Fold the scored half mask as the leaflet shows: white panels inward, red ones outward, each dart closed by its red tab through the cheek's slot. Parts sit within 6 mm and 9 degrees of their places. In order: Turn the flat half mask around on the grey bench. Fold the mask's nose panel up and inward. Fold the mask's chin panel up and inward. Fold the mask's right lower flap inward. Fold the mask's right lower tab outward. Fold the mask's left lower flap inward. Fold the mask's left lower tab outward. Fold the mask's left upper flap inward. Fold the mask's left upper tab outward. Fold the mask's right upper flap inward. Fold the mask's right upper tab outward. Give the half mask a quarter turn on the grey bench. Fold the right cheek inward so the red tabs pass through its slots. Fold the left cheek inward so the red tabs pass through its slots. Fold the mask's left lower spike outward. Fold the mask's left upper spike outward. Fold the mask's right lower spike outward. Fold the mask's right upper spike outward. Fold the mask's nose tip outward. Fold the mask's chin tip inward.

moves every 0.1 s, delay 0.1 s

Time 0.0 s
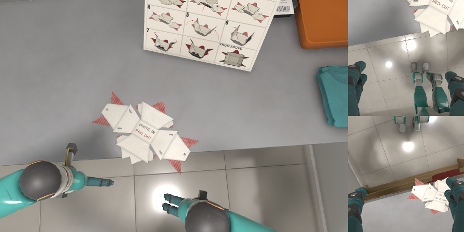C578 R511672230499600501402499517126t500425646i512574647m488574647e577627195 L435687247500600500599500484126t500575645i512426647m488426647e371642212

hold
R500496500e500504504 L500496500
R500487499501500500500e500508509 L500487499501500500500e500502503
R500478498e498504509 L500478499e501501504
R499473498501500499500e495499507 L500474499501500500500e502495503
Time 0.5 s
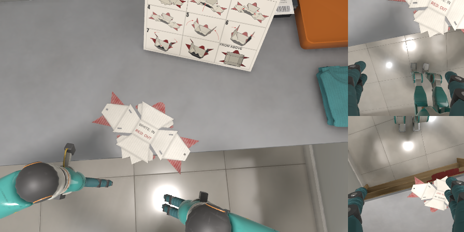C578 R511667230499600502402499517126t500425646i512574647m488574647e577629197 L435683247500600501599500484126t500575645i512426647m488426647e371642213

R499470499501500499500e493494505 L500469499e503489501
R500476499e494491500 L500475499e503488498
R500482499e495492498 L500481500500500500500e504489498
R500484501e494493497 L500484501e504489497
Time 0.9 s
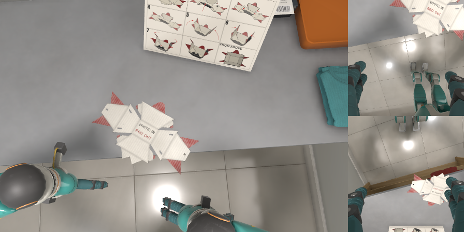C578 R511656229500600503402499518126t500425646i512574647m488574647e574626198 L435671247500600502599500484126t500575645i512426647m488426647e373638213

R500489502e493497497 L500489501499500500500e505492496
R500498503498500500500e493503497 L501498502498500500500e505497497
R501504503e496508500 L501505502e504503499
hold
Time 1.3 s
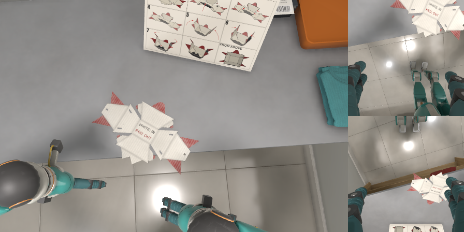C578 R511652230499600501402499517126t500425646i512574647m488574647e571625197 L435667247500600501599500484126t500575645i512426647m488426647e375634212

hold
hold
L500498499500500500500
L500499500 B502501501
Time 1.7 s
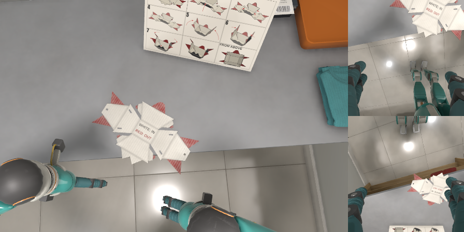C578 R511653230499600501402499518126t500425646i512574647m488574647e571627197 L435669247500600500599500484126t500575645i512426647m488426647e375636212

B510505502
R499500501 B521510504
B533515506
B542519508
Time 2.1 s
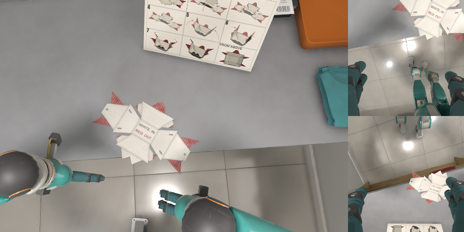C578 R508653236499600501401499517126t500425646i512574647m488574647e569627202 L433668253500600500599500485126t500575645i512426647m488426647e373635216

L499501503 B549522510
B554525511
B557527511
B557527511
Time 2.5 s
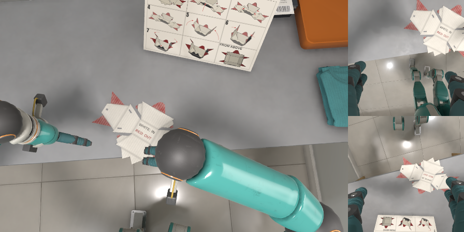C578 R498653261499600501401499514126t500425646i512574647m488574647e561627227 L422668275500600500599500488126t500575645i512426647m488426647e365635235

B557526512
B553524511
B548522510
B539518508
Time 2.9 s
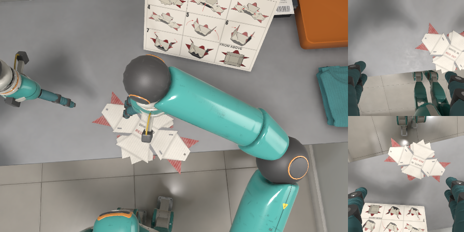C578 R485653291500600500401499510126t500425646i512574647m488574647e548627262 L409669302500600500600500492126t500575645i512426647m488426647e351635262

B530514506
B520509504
B509504502
hold
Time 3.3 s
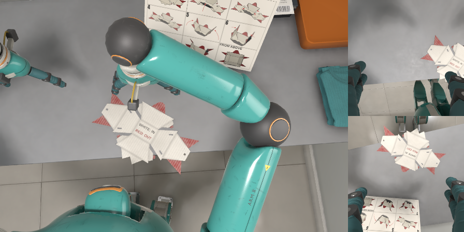C578 R480653301500600500400500509126t500425646i512574647m488574647e543627273 L404669311500600500600500493126t500575645i512426647m488426647e347635270

hold
hold
hold
hold
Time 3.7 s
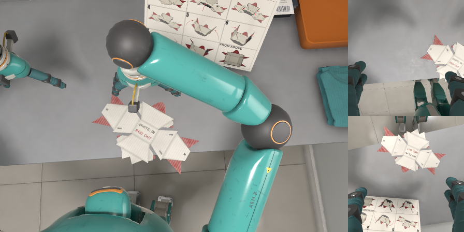C578 R481653300499600501400499509126t500425646i512574647m488574647e543626273 L404668310500600500600500493126t500575645i512426647m488426647e347635270

hold
hold
hold
hold
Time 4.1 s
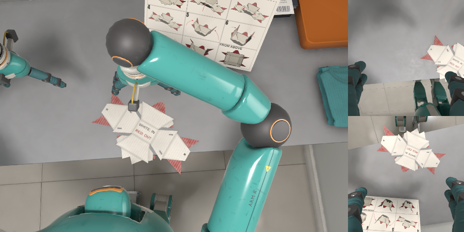C578 R481653300499600501400499509126t500425646i512574647m488574647e543626273 L404668310500600500600500493126t500575645i512426647m488426647e347635270

hold
hold
L502500499500500499500
L505501498500499497500
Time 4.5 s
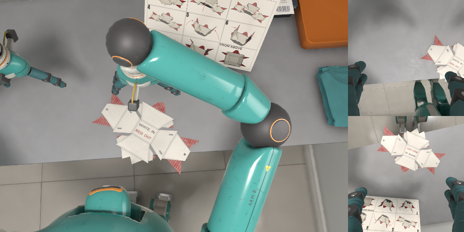C578 R481653300499600501400499509126t500425646i512574647m488574647e543627273 L404668311500600500600500493126t500575645i512426647m488426647e347635270

L508501497499499495500
L511501495498498494500e498498498
L514501494498498492500e497496496
L517500493498497490500e496497496
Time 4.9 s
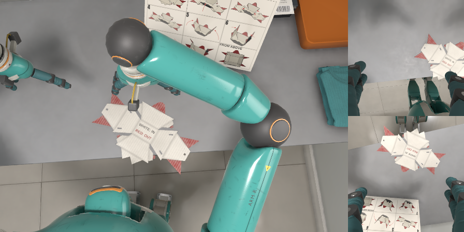C578 R481653300499600501400499509126t500425646i512574647m488574647e543626273 L409669309510599498599490496126t500575645i512426647m488426647e346635269

L519500492497496489500e496498496
L522500490496495487500e496498496
L524496488495494485500e494498494
L526495487493493484500e494499494
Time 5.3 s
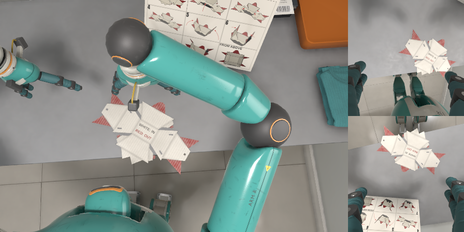C578 R480653300499600501400499509126t500425646i512574647m488574647e543626273 L418669305526596495597474503126t500575645i512426647m488426647e345634267

L528492486492492483500e494498494
L530488485491490481500e493497492
L530487486489489480500e493498492
L530481487487487480500e492498491
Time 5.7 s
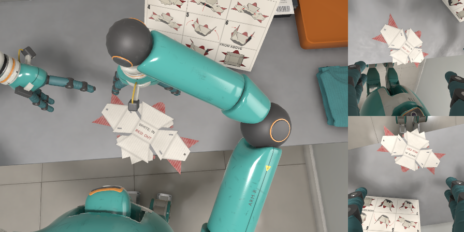C578 R481653300499600501400499509126t500425646i512574647m488574647e543627273 L431664299551585489585451520126t500575645i512426647m488426647e342634265

L529478488485485479500e492498491
L528475490483484478500e491499490
L525472494481482478500e491498489
L521469499479481478500e492497489
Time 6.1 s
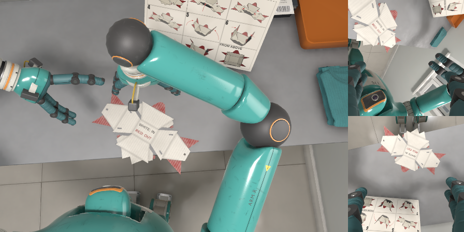C578 R481653300499600501400499509126t500425646i512574647m488574647e543627273 L444654294578561487558436550126t500575645i512426647m488426647e339633261

L517468505476479478500e491497488
L513468511474478478500e492498489
L507470517473476478500e491498487
L500474523471474478500e491498486
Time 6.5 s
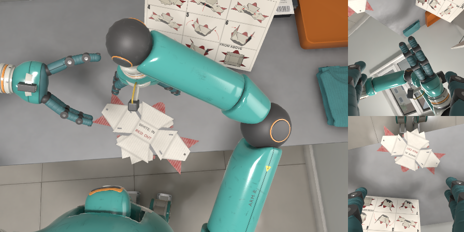C578 R481653300499600501400499509126t500425646i512574647m488574647e543627273 L452639297596529499516450585126t500575645i512426647m488426647e335631256

L493478528470473479500e492496486
L486486534469472480500e492498487
L479493537468471480500e491499486
L471503538467470481500
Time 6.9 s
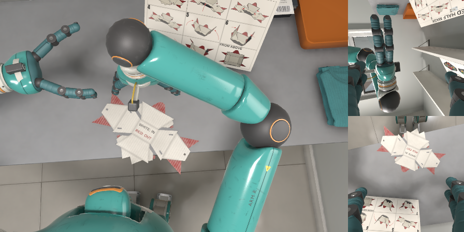C578 R481653300499600501400499509126t500425646i512574647m488574647e543627273 L448630311594505533468496595126t500575645i512426647m488426647e332629250

L464513536467469483500
L458523534466467484500
L453530529467466485500
L452533522470467488500
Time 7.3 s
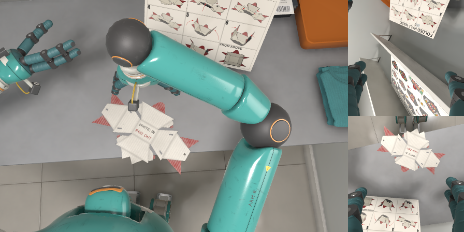C578 R481653300499600501400499509126t500425646i512574647m488574647e543627273 L427639329566512574433555550126t500575645i512426647m488426647e328628243

L454533516473468492500
L461526510476472497500
L472518504480479503500
L483510500482486507500
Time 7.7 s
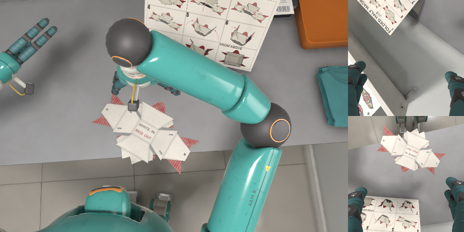C578 R480653300499600501400499509126t500425646i512574647m488574647e543627273 L409651334534539586427568498126t500575645i512426647m488426647e328626242

L491506495483491509500
L497504489483495510500
L501503484482498510500
L503502479481501511500
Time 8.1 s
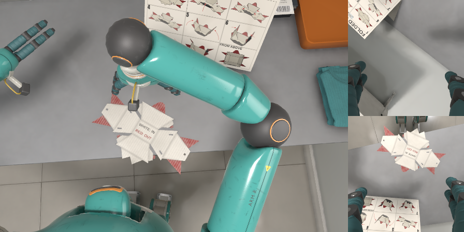C578 R481653300500600501400499509126t500425646i512574647m488574647e543626273 L407654330520560577420556477126t500575645i512426647m488426647e331623246

L504501474481504511500
L506500470481506510500
L506498468482508510500
L506496466482510509500
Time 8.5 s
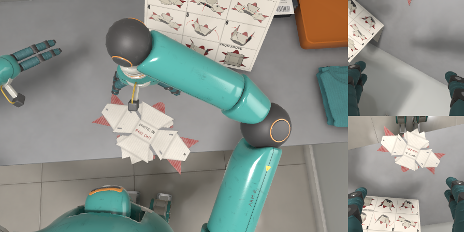C578 R481653300500600501400499509126t500425646i512574647m488574647e543626273 L409655318514582556411535470126t500575645i512426647m488426647e335619250

L506494466483511508500
L505492466484511508500
L504491467485511508500e510488506
L503490469486512507500e509488504
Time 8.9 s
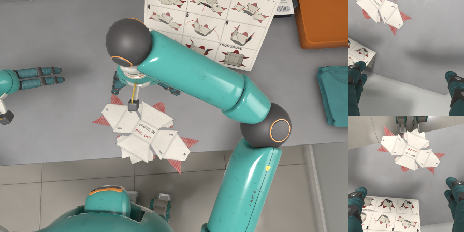C578 R481653300500600501400499509126t500425646i512574647m488574647e543626273 L411652300509595529403515481126t500575645i512426647m488426647e340614254

L502489471488512506500e508490504
L501490473489511505500e507492504
L500491476490510505500e507493504
L500491479491509504500e506493502
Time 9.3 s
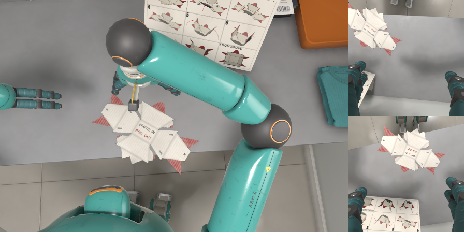C578 R481653300499600501400499509126t500425646i512574647m488574647e543626272 L412648289505599513400506495126t500575645i512426647m488426647e342611254

Re500502502 L500491482492508503500
L499493486494506503500e505495501
L499496490495505503500
L500493492497504501500
